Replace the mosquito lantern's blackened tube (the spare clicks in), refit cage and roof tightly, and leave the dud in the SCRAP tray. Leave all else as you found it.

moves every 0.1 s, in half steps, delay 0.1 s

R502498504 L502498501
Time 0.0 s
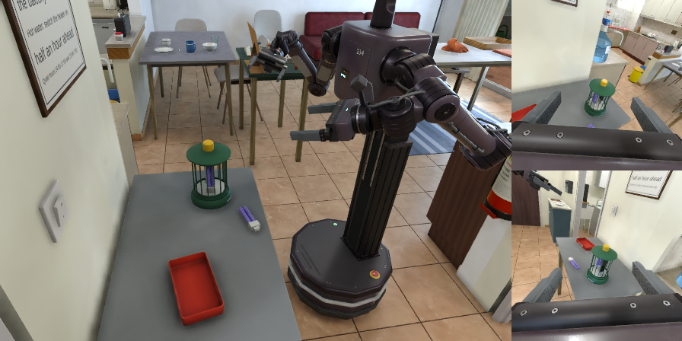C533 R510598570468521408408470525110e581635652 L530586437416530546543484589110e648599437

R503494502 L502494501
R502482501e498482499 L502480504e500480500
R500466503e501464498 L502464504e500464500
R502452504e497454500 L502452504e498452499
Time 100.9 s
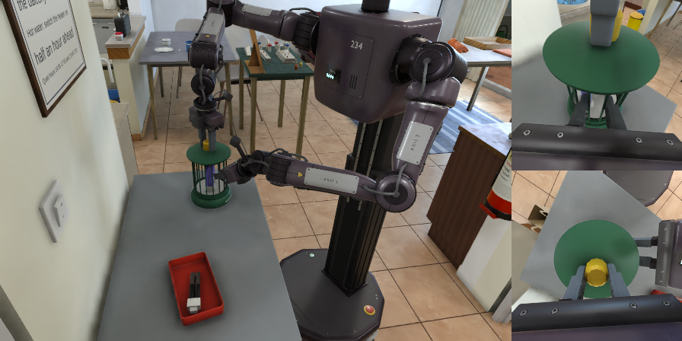C533 R466636490500600500573500432032e474542559 L474657484436556553564500577025e589620417

R502498499500520500500
hold
hold
R504498499500502500500 L502504499500498500500
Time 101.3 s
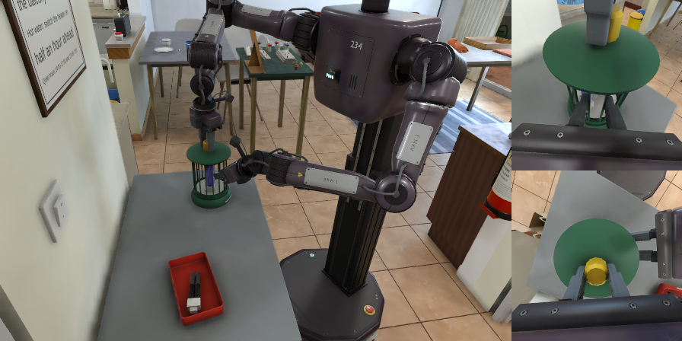C533 R465636490501600500566500425032e473543559 L474657484436556553564500577025e589620417

R504498499500498500518 L502500499498498501510
L502500499498500501509
hold
hold
hold
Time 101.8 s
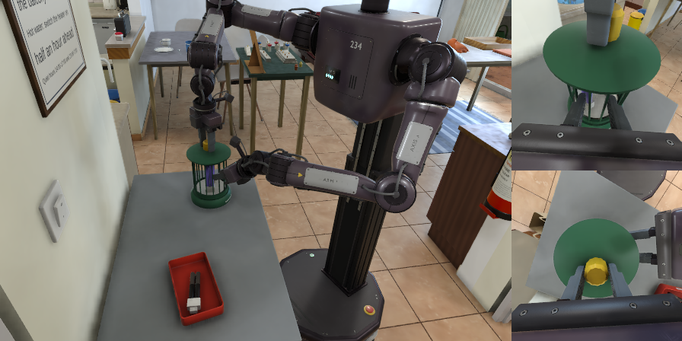C533 R465636490501600500566500425050e473543559 L474657483436556553564501577034e589620416

R504498502
L504498499
R503490500 L511496494
R503482500e502486499 L517492489
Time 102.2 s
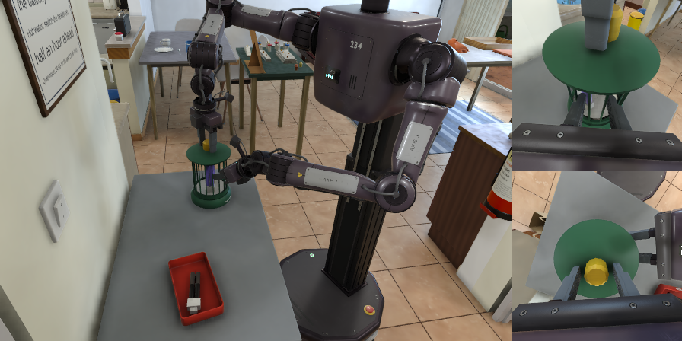C533 R466636490501600500567500425050e474543559 L474657483436556553564501577034e589620416

R504468499e503480497 L528488480
R504458499500498500500 L537484473
R502454506494490499500 L542478466
R498456514489482499500 L545474464
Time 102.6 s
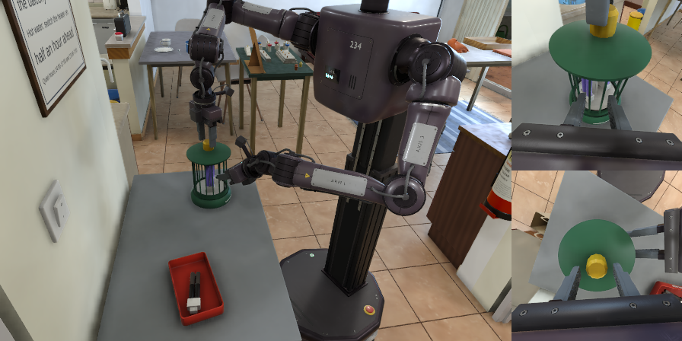C533 R465628490501600500568499427050e475539562 L481654479436556553564501577034e597619411

R496466527478468498500 L550472463
R493474536469456497500 L550466463
R491480540466452499500 L548466464e543484473
R492484538468454502500 L543470468
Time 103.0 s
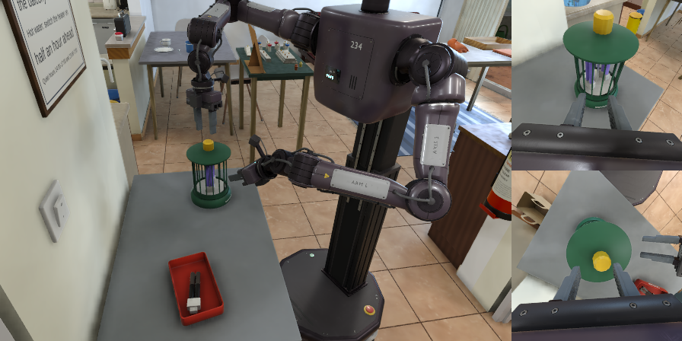C533 R464622496505598482584486448050e484544581 L491647470436556553564501577034e607616404

R494490528475466504500 L533478474
R497492515484478503500 L522486482
R499496506493488501500 L510492490
L505498496
